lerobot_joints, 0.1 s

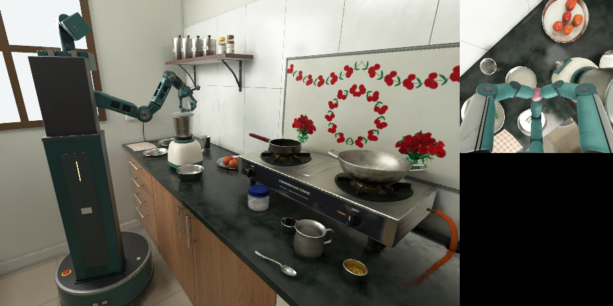R joints 86 59 91 16 -99 150, 135 -594 305, -10 -30 -95, -63 75 -17, 15, tips 0 -15 136, 14 8 136, -14 8 136. Torso joints 615. Base. Camera -1392 -380 503, 91 -28 -30, -29 -96 0
{"j1.pos": 85.8, "j2.pos": 59.1, "j3.pos": 90.6, "j4.pos": 16.2, "j5.pos": -99.4, "j6.pos": 149.8, "grip.pos": 10, "thumb_x.pos": 0.0, "thumb_y.pos": -15.4, "thumb_z.pos": 136.2, "index_x.pos": 14.5, "index_y.pos": 8.4, "index_z.pos": 135.9, "middle_x.pos": -13.8, "middle_y.pos": 8.0, "middle_z.pos": 136.0, "t1.pos": 614.8, "forward.pos": 0.0, "left.pos": 0.0, "turn_left.pos": 0.0}

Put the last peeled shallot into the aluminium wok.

{"j1.pos": 87.8, "j2.pos": 63.9, "j3.pos": 93.5, "j4.pos": 17.4, "j5.pos": -103.7, "j6.pos": 153.1, "grip.pos": 1, "thumb_x.pos": 0.0, "thumb_y.pos": -10.4, "thumb_z.pos": 132.3, "index_x.pos": 6.5, "index_y.pos": 3.3, "index_z.pos": 130.0, "middle_x.pos": -6.8, "middle_y.pos": 5.0, "middle_z.pos": 132.1, "t1.pos": 614.8, "forward.pos": 0.0, "left.pos": 0.0, "turn_left.pos": 0.0}
